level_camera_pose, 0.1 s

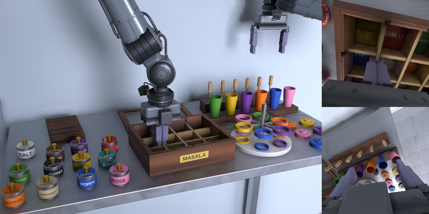R 376 262 1199, 0 100 0, 100 0 8, 94. L 0 444 830, 0 100 0, 93 0 36, 5. Base. Camera 479, 0 37 93, 100 0 0
R594565550500600500600500508094 L500611458500600500593500536005 B500500500

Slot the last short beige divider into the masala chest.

L500611458500600500593500536022
